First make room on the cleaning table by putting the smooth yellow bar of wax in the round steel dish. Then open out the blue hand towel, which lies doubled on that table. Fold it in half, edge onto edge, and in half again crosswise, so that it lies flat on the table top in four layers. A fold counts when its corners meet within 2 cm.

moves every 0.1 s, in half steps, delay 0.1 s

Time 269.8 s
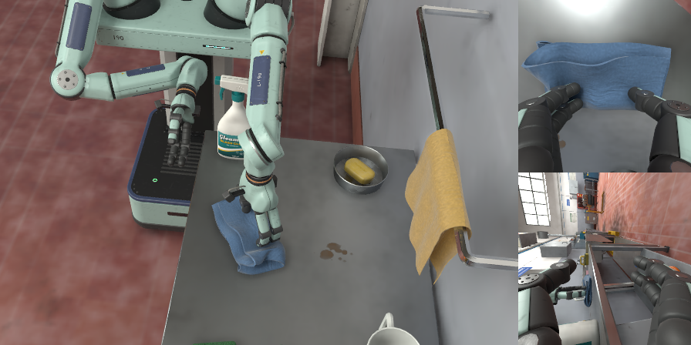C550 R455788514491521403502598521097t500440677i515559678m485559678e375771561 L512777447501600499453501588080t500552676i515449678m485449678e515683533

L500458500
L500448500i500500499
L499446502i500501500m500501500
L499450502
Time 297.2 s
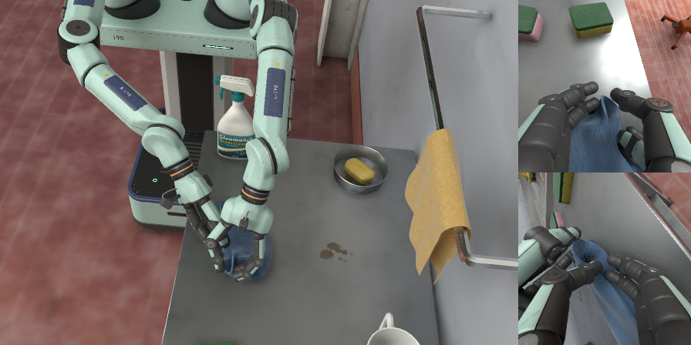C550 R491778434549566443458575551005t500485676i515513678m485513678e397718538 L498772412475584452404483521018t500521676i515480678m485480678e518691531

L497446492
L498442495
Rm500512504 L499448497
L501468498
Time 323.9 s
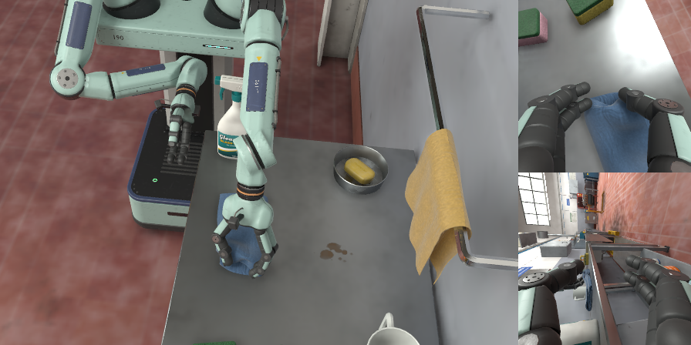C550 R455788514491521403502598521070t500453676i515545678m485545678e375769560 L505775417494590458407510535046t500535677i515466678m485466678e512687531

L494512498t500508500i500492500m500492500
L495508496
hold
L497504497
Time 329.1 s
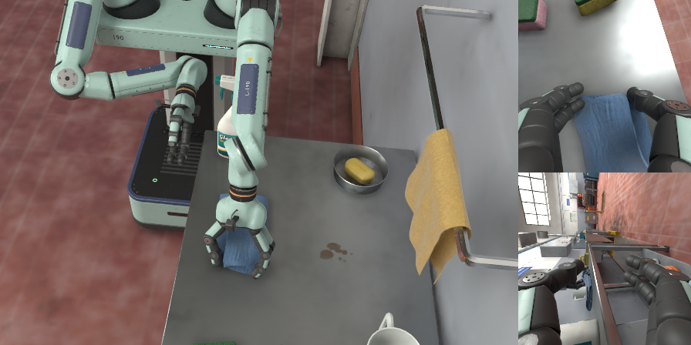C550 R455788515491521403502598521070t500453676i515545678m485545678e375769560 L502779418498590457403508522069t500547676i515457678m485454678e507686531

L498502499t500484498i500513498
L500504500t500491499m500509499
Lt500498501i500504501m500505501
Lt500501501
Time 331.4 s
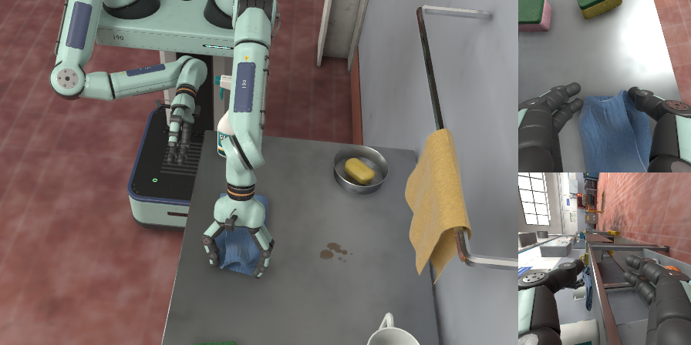C550 R455788514491521403502598521070t500453676i515545678m485545678e375769560 L502774418499590456402508520079t500552677i515450679m485450678e506682532

L506442507499506497500
L510442511500510496500
L512444514500512496500
L512450514502512496500
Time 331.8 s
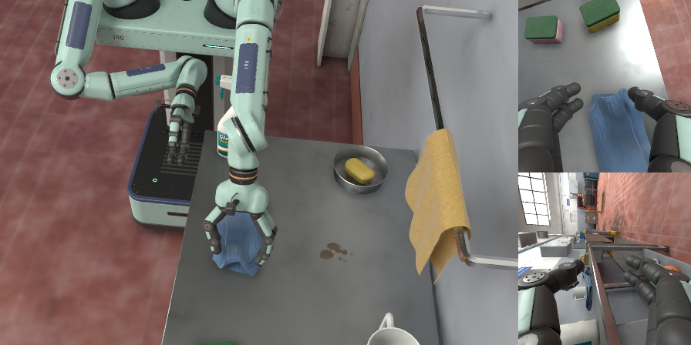C550 R455788514491521403502598520070t500453676i515545678m485545678e375769560 L503762419498590456404510525079t500552677i515450679m485450678e508673535

L507472509
L503490503
hold
hold
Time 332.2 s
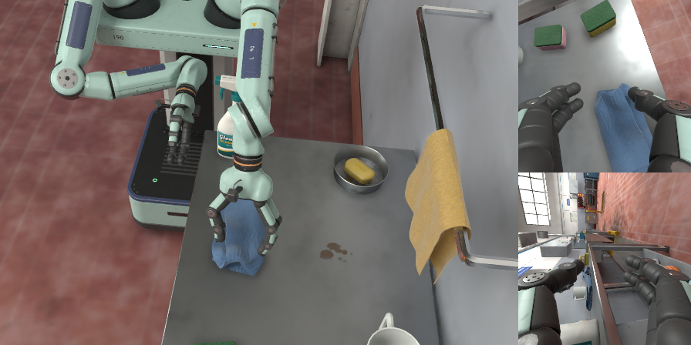C550 R455788514491521403502598521070t500453676i515545678m485545678e375769560 L504757421497590457405511529079t500552677i515450679m485450678e509670537

hold
L498500510500512496500
L494502519502524490500
L493502525505530489500
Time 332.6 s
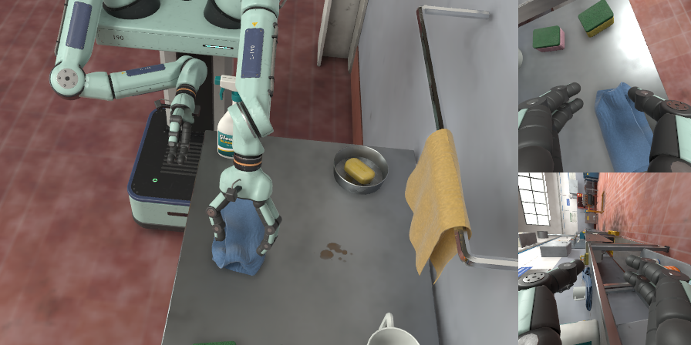C550 R455788514491521403502598521070t500453676i515545678m485545678e375769560 L504757423497590457408515537079t500552677i515450679m485450678e510668537

L491506527507532488500
L493506525506534487500
L491506527506534487500
L491504527505534489500
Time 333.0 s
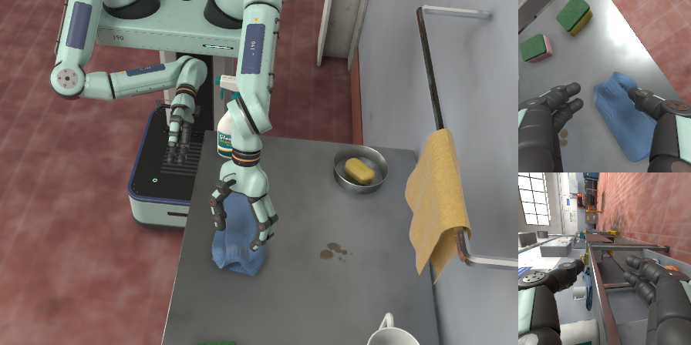C550 R455788514491521403502598521070t500453676i515545678m485545678e375769560 L502758427496592461419520556079t500552677i515450679m485450678e511666538

L490504528506534487500
L493504527506534487500
L490504528506534487500
L493504527506534487500
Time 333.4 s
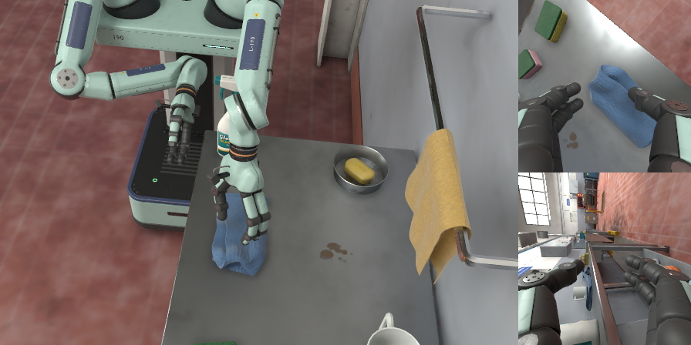C550 R455788514491521403502598521070t500453676i515545678m485545678e375769560 L500759434495594466440525576079t500552677i515450679m485450678e513663540

L491504527506534487500
L491504527507534488500
L491504527507534488500
L493504527506534487500
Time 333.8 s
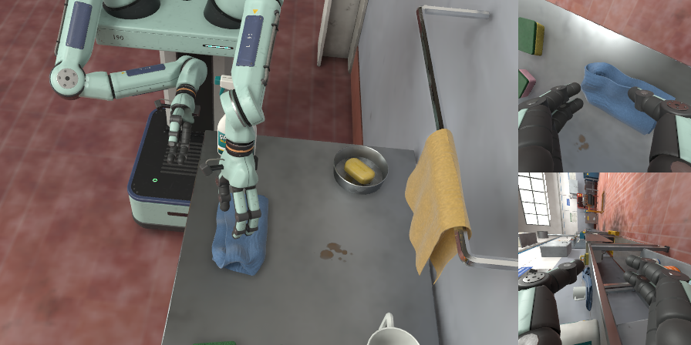C550 R455788514491521403502598521070t500453676i515545678m485545678e375769560 L498760440496596471463526589079t500552677i515450679m485450678e514661541

L490506528506534487500
L491504527506534487500
L491504527505532489500
L493504525505530489500
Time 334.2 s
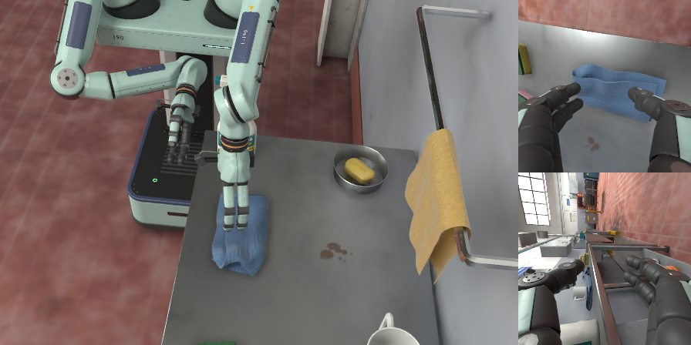C550 R455788514491521403502598521070t500453676i515545678m485545678e375769560 L497761445498597475488525596079t500552677i515450679m485450678e514658543

L492504523505528489500
L494502513
L498500504503506499500
hold
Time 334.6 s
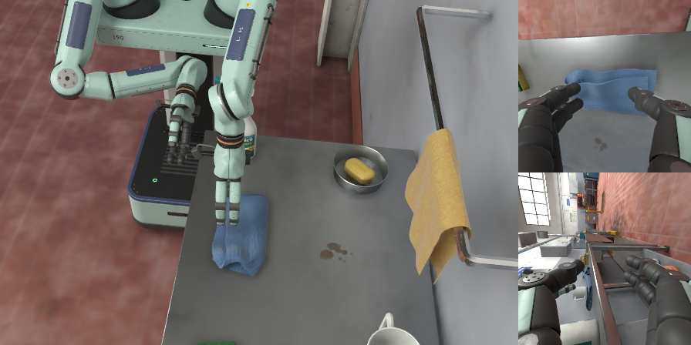C550 R455788514491521403502598521070t500453676i515545678m485545678e375769560 L495762448500597477502523597079t500552677i515450679m485450678e513657543

L500500500500500500500
hold
L500500500
Lt500502500i500516500m500515500
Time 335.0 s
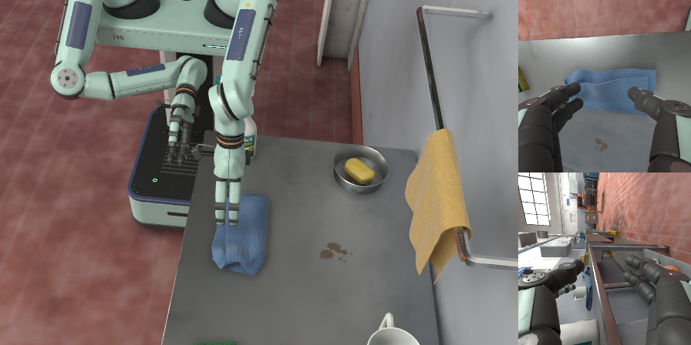C550 R455788514491521403502598521070t500453676i515545678m485545678e375769560 L495762448500597477503523597079t500552677i515450679m485450678e513657543

Li500512502m500512502
Li500512502m500512502
Li500512501m500512501
Li500514500m500514500
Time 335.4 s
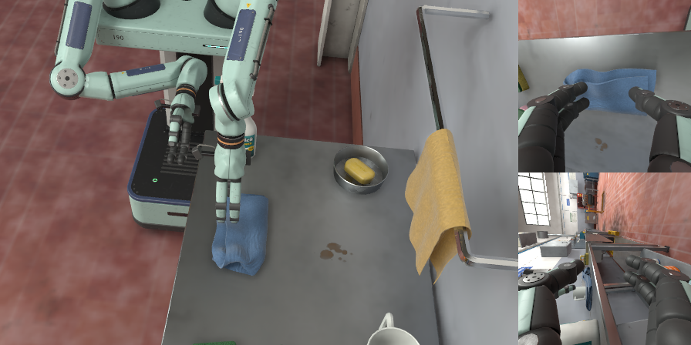C550 R455788514491521403502598521070t500453676i515545678m485545678e375769560 L496762448500597477502523597067t500553677i515464681m485464680e513657543

Li500515499m500514499
Li500515498m500514498
Li500512498m500512498
hold
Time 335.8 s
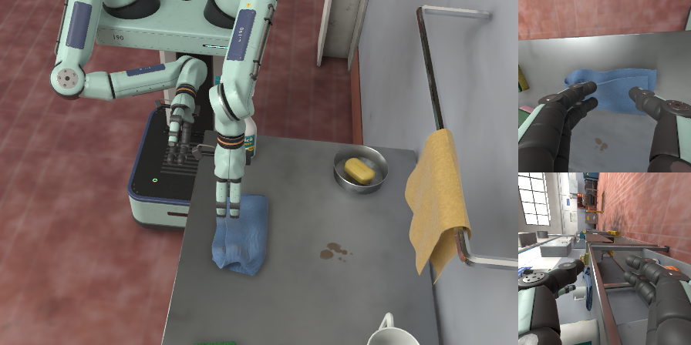C550 R455788514491521403502598521070t500453676i515545678m485545678e375769560 L496762448500597477502523597050t500553677i515482679m485481679e513657543

hold
hold
L499520502498500499500
L498542504496500500500
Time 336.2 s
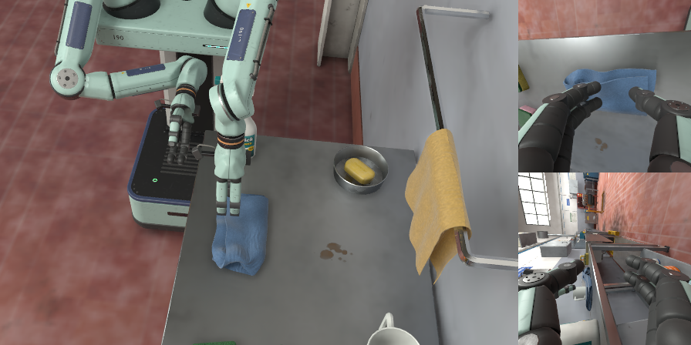C550 R455788515491521403502598521070t500453676i515545678m485545678e375769560 L496763448500597477502523597046t500553677i515485678m485485678e513657543

L498552504
L501544503496498500500
L499532502
L498520506
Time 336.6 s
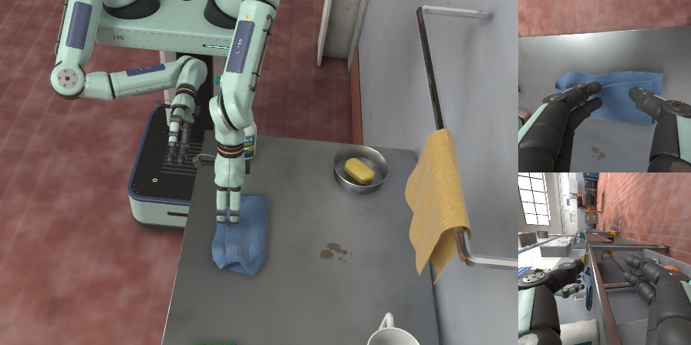C550 R455788514491521403502598521070t500453676i515545678m485545678e375769560 L495772449500597474502526597046t500553677i515485678m485485678e513660542

L499512508
L499506513
L496502514
L497500512
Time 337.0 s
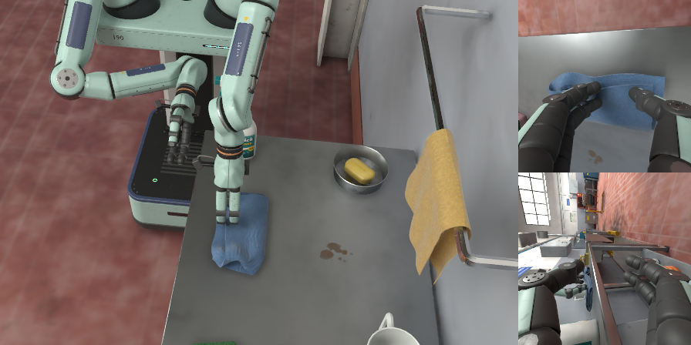C550 R455788514491521403502598521070t500453676i515545678m485545678e375769560 L495774451500596474502526596046t500553677i515485678m485485678e513659542

L499502508
hold
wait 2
L498506499502502501500
L498512499506502501500
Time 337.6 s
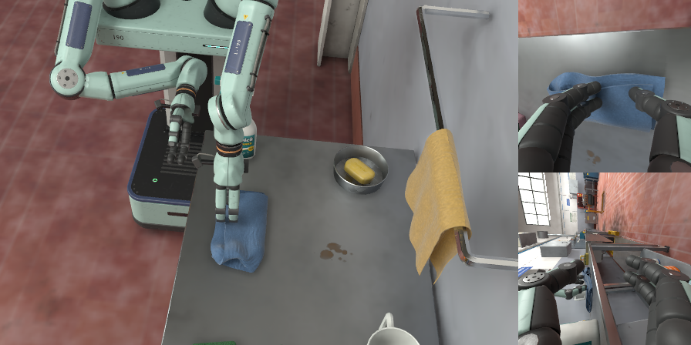C550 R455788514491521403502598521070t500453676i515545678m485545678e375769560 L495774452500597474502526597046t500553677i515485678m485485678e513659542

L499516497513500499500
L501514494520500500500
L501514494522500501500
L500512496520500500500
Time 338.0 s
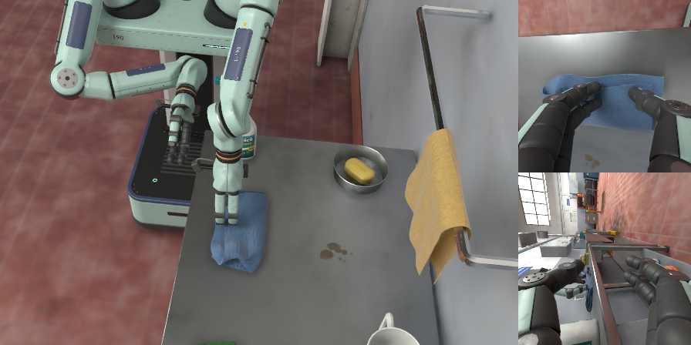C550 R455788515491521403502598521070t500453676i515545678m485545678e375769560 L495776451500599485502515599045t500552677i515485678m485485678e512667538

L498508499511500500500
L500506500
L502504501500500500500
hold
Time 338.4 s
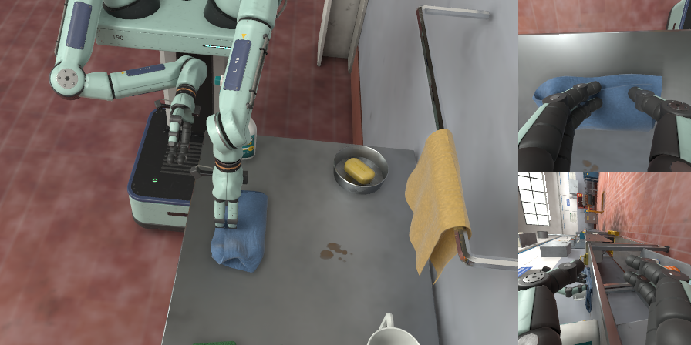C550 R455788515491521403502598521070t500453676i515545678m485545678e375769560 L495777451499600491502509600045t500552677i515485678m485485678e511671536

hold
Li500490499m500489500
hold
Li500489500m500488500
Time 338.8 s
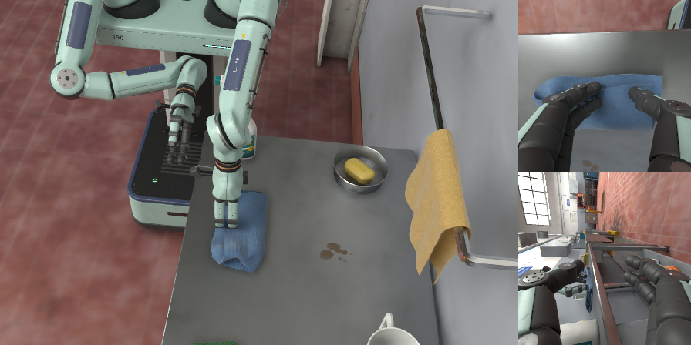C550 R455788515491521403502598521070t500453676i515545678m485545678e375769560 L495777451500600492502508600047t500552677i515482678m485483677e511671536

L500504500i500487501m500486501
Li500486501m500486501
Li500486500m500485501
hold
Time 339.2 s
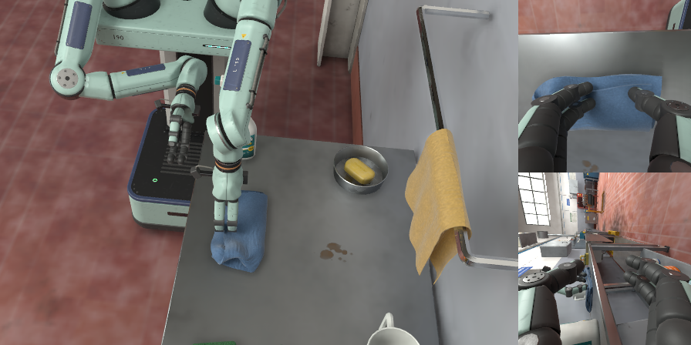C550 R455788515491521403502598521070t500453676i515545678m485545678e375769560 L494777451500600492502508600062t500552677i515466678m485469677e511671536

hold
hold
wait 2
Li500488500m500487500
Li500480500m500480501
